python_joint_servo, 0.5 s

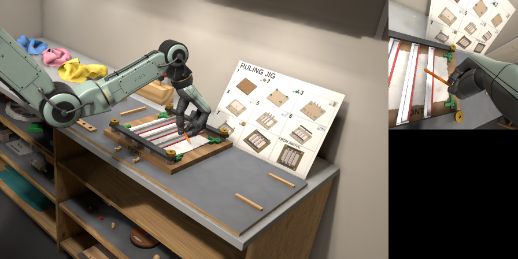R joints 19 34 84 -6 -95 12, 690 -214 865, -19 12 -97, 81 -54 -23, 1, tips 19 46 148, 30 66 150, 8 67 150, -13 52 68. Torso joints 591. Base. Camera -206 -937 1406, 72 55 -42, 65 -75 12
arm.servo_j([0.339, 0.592, 1.470, -0.104, -1.659, 0.210])
arm.gripper.move(0.001)
arm.move_thumb(0.019, 0.046, 0.148)
arm.move_index(0.030, 0.066, 0.150)
arm.move_middle(0.008, 0.067, 0.150)
arm.move_ring(-0.013, 0.052, 0.068)
torso.move(0.591)
base.move(0.000, 0.000, 0.000)

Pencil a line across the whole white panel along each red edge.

arm.servo_j([0.331, 0.273, 1.955, -0.004, -1.592, -0.019])
arm.gripper.move(0.000)
arm.move_thumb(0.021, 0.069, 0.139)
arm.move_index(0.028, 0.054, 0.146)
arm.move_middle(0.007, 0.055, 0.144)
